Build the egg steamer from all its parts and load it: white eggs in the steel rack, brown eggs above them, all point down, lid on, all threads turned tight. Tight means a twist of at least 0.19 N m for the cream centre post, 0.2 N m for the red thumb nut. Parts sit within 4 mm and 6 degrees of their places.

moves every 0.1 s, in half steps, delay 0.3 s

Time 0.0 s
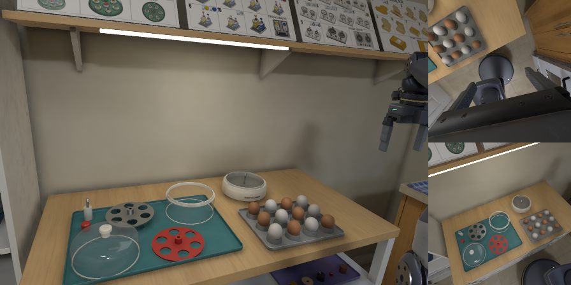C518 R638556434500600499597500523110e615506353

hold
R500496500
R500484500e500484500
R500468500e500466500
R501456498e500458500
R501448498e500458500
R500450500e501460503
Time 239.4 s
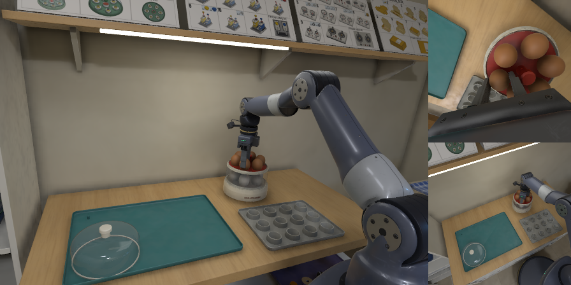C518 R537602500500600500536500593042e568516425

hold
R501494498
R502466497
R502438501501506503500
R498432520505532507500
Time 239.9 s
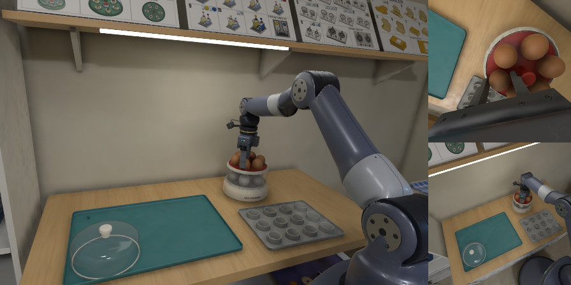C518 R537602500500600500536500593049e567516426

R496446539508560514500
R492468553512578516500
R494488559514588515500
R492502558518588513500
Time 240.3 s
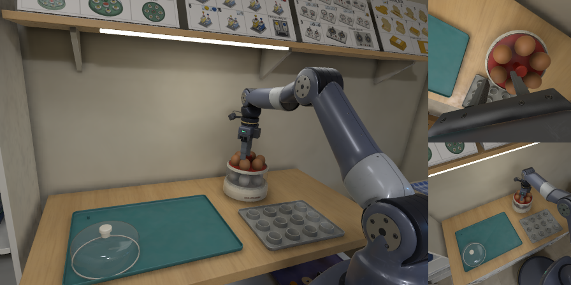C518 R537592502498600501545500589049e569514424

R492504558520586509500
R493510547518572506500
R497520533514552504500
R497512517508528502500
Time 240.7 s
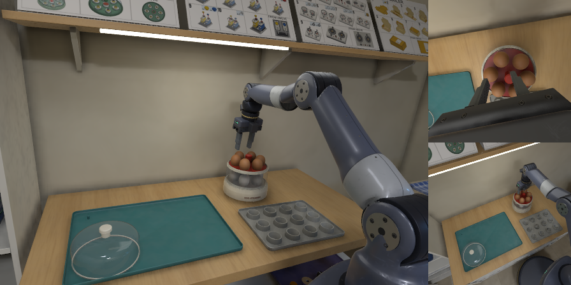C518 R535589515493598516589500545049e569517427

R500504504
R501498498
hold
hold
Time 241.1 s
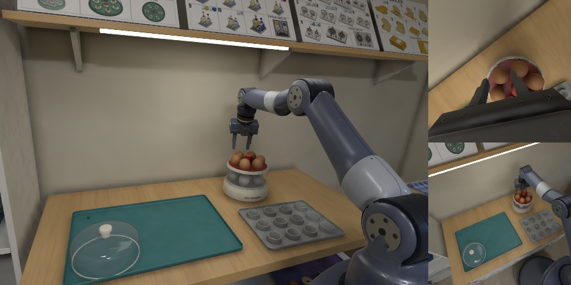C518 R534592523498596527600500506049e566522429

hold
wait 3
R480490470
R455484442500498500500
R434490418498496499500
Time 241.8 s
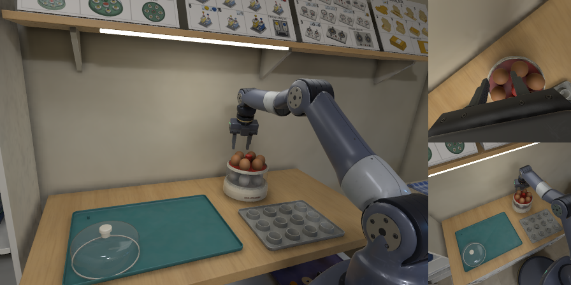C518 R534592523498596527600500506049e566522429

R426506404496496500500
R420514398496496500500
R420514398496496500500
R419516397496494500500
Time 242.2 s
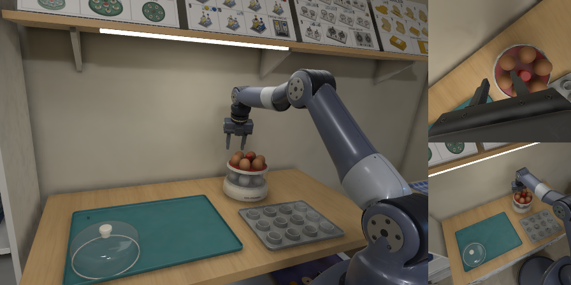C518 R525590512498596527600500507049e563514422

R421514401496496500500
R421514401495496501500
R422514399495494501500
R422516399496496500500
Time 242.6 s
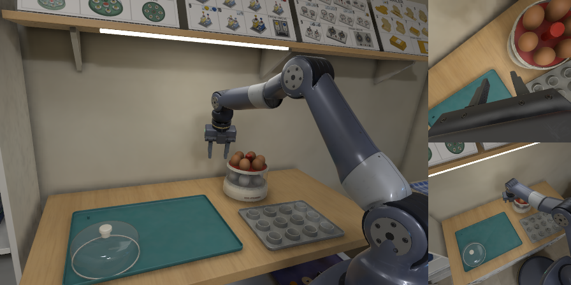C518 R507593490498597524599500511049e556508411

R422516399496496500500
R421516401496496500500
R421514401496494500500
R421514401496494500500
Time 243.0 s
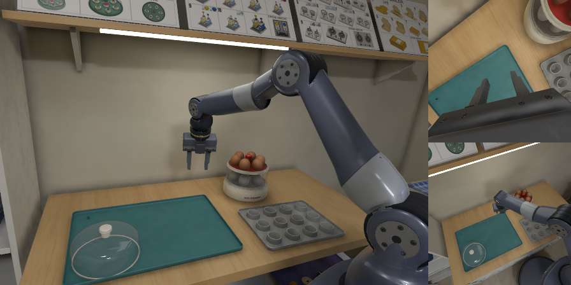C518 R490597468497598521599500514049e548506402

R420514398495496501500
R420514398495496501500
R422514399496496500500
R422516399496494500500
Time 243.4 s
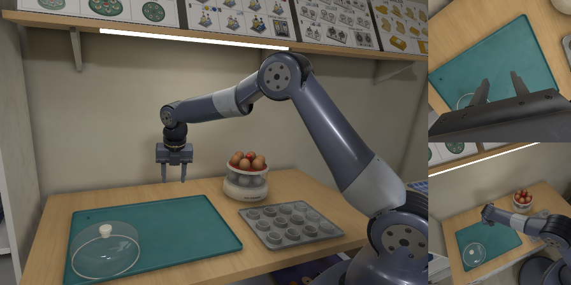C518 R472601447498598518598499518049e539508394

R421516401
R425516406497496501500
R430518409496496500500
R446522429496496500500
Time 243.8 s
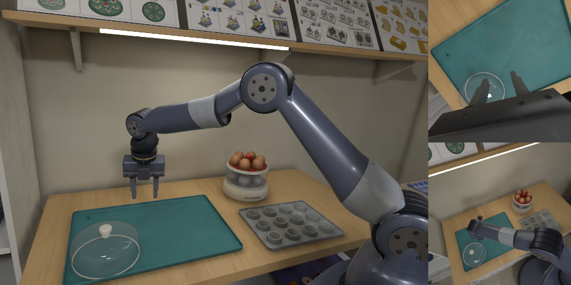C518 R454604424497599515598499521049e528514385

R464524451
R482514476
hold
hold
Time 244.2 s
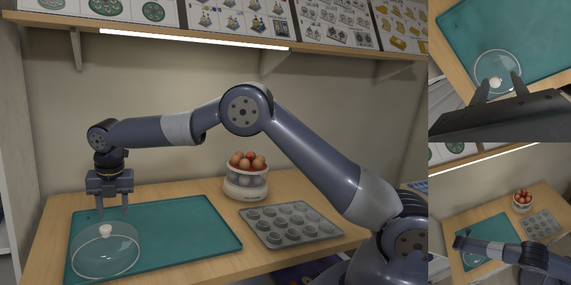C518 R439609406498599512597499524049e519524378

hold
R503498499
hold
R504498500
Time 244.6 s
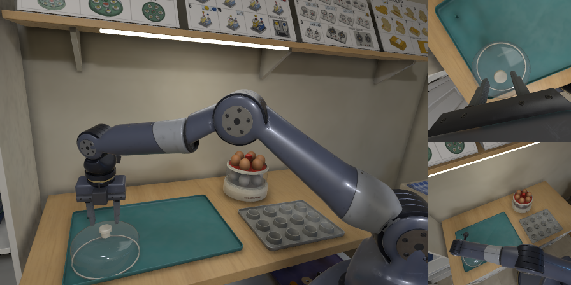C518 R436611403498599512597500524049e517527376

hold
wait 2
R502512501
R503526499
R503530499
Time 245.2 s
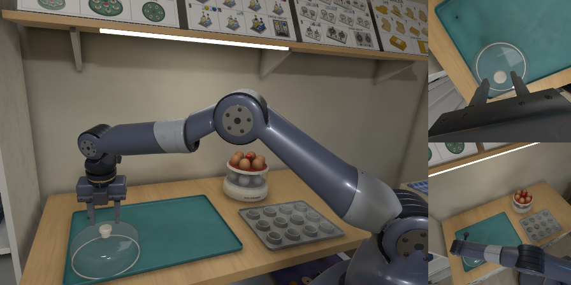C518 R437611403497599512597500524049e517526376

R503524499
R503514499
hold
hold
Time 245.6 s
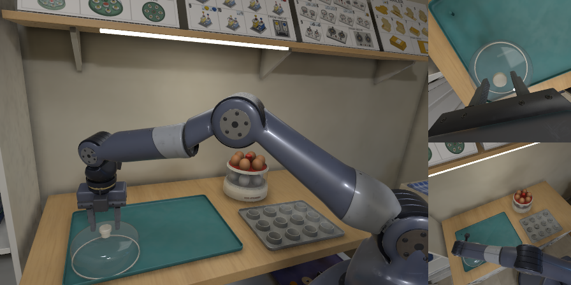C518 R436616403498599512597500524049e516528377

R503498499499500502460
R504498500500500500460
R504498500500500500460
R503498499500500500463
R503498499
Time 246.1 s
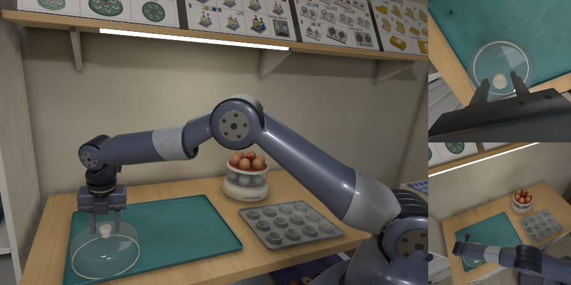C518 R436618403497599512597500524046e516529377

hold
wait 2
R507460504
R515422511
R530404529
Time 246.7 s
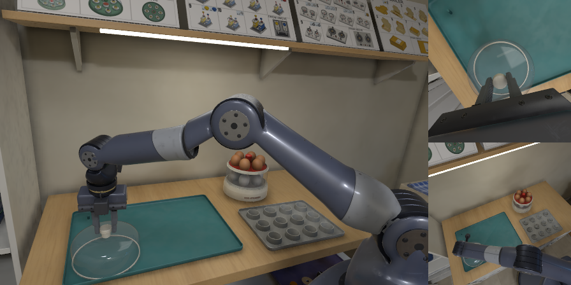C518 R437618403497599512597500524031e516529377

R547408546
R568422567500500500500
R581438579
R588454588
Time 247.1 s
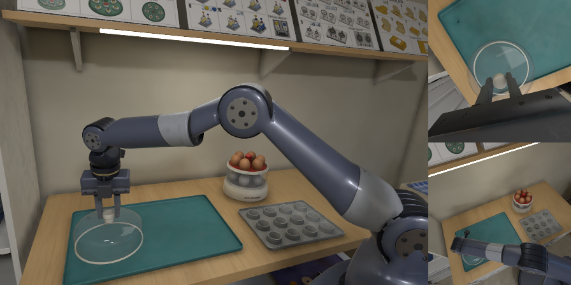C518 R439605406497599512597500524031e520522377

R590462592
R589468589
R592466593
R591466590
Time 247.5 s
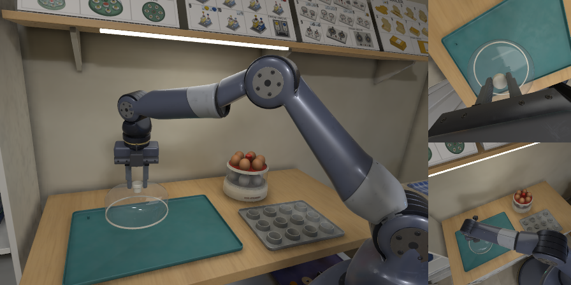C518 R455591423497599512597500524031e533508384

R591468590
R593466591
R592466593
R590466592
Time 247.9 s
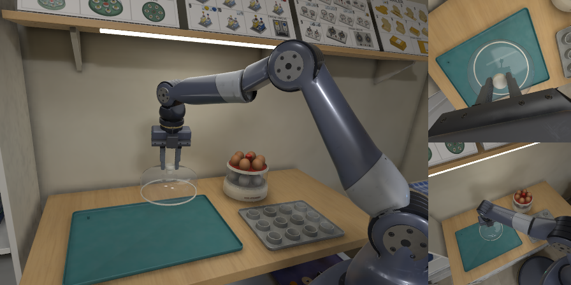C518 R474584442497599511597500524031e545501391

R591468590
R589468589
R590466592
R589468589
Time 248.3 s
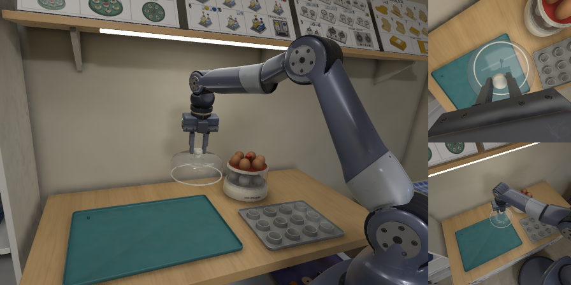C518 R494577463497599511597500524031e555499398

R593468591
R591468590
R589474589
R584490586
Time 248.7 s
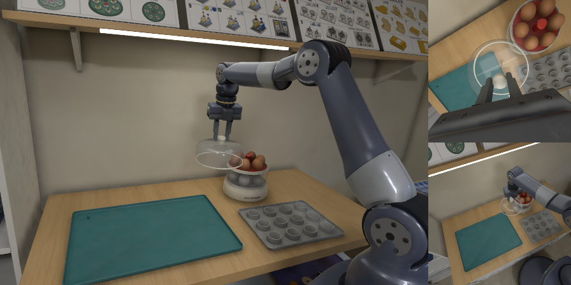C518 R513571483497599511597500524031e562500406

R578510577
R560538560
R540562539
R519570518
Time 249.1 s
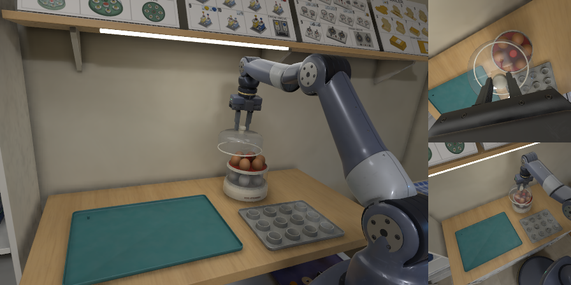C518 R532566503497599511597501524031e569508418

R507558504
R503532499
R501510498
hold
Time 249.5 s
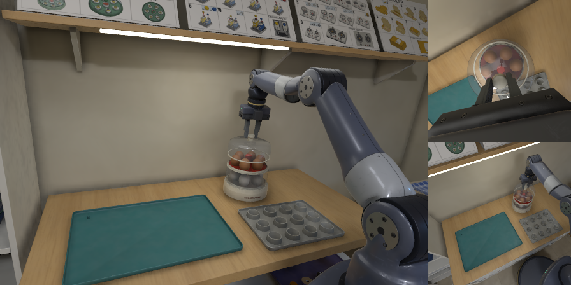C518 R542578512497599511597500524031e572514425

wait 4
R499498497
hold
hold
hold
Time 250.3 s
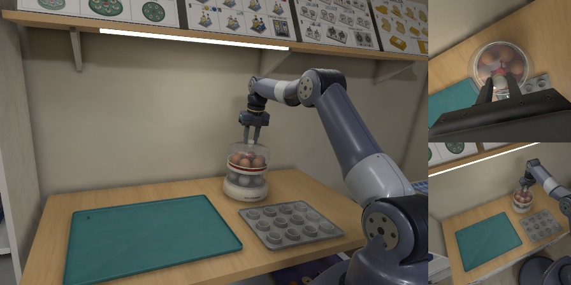C518 R542582513497599511597500524031e571515426

R503502499
R503506499
R503510499
R501512498
R501512498
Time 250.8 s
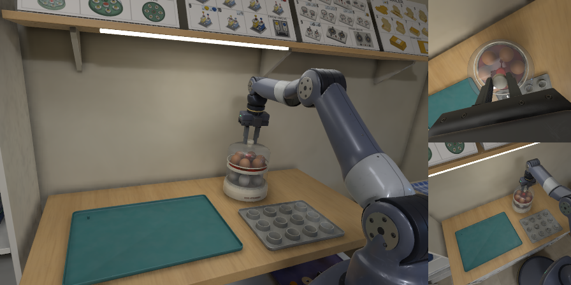C518 R542583513497599512597500524031e571515426

R501510498
R501510498
R501510498
R501506498
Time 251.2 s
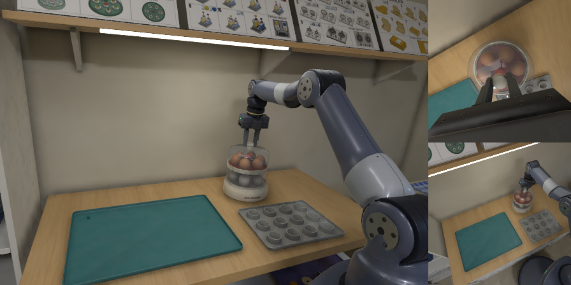C518 R542585513497599511597500524031e571515426

hold
hold
R501500498500500500517
hold
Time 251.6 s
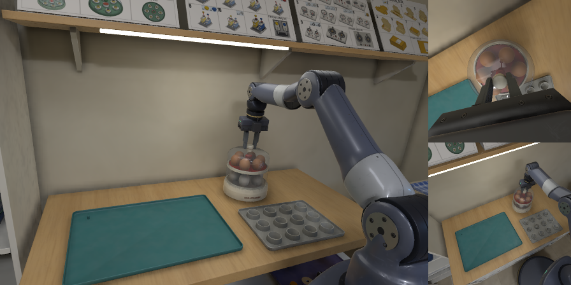C518 R542588513497599511597500524031e571516426

hold
hold
R501482498
R502456497
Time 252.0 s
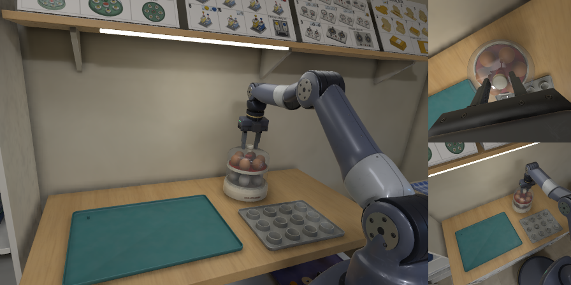C518 R542588513497599511597500524047e571516427

R505434487
R513424470
R518434448500500500522
R525452429
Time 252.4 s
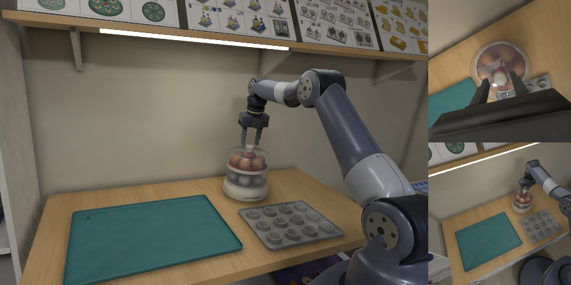C518 R542582512497599512597500524048e571515426

R527468418
R529474415
R526480423500500500500
R523484437
